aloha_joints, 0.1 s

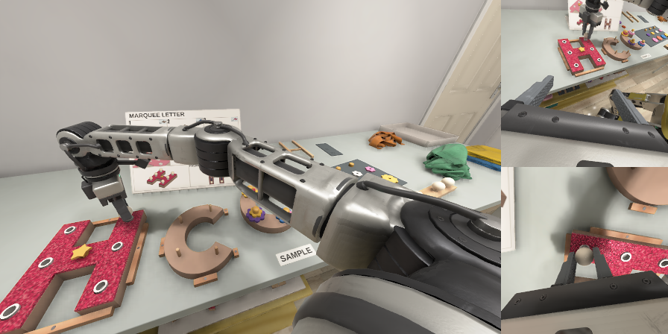R joints 91 3 -90 45 -89 91 136, 575 -43 65, 0 0 -100, -100 7 0, 31. L joints 5 58 40 117 -67 97 -30, 348 327 221, 41 -72 -56, -87 -50 0, 110. Torso joints 289. Base. Head -44 32. Camera 105 -62 405, 61 -59 -52, -70 -72 0
[0.083, 1.004, 0.704, 2.045, -1.162, 1.698, -0.522, 1.00, 1.590, 0.059, -1.567, 0.790, -1.560, 1.591, 2.374, 0.28, 0.289, 0.000, 0.000, 0.000, -0.770, 0.550]

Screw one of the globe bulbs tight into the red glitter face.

[0.083, 1.004, 0.704, 2.046, -1.162, 1.698, -0.522, 1.00, 1.590, 0.064, -1.567, 0.799, -1.560, 1.591, 2.483, 0.26, 0.289, 0.000, 0.000, 0.000, -0.772, 0.550]
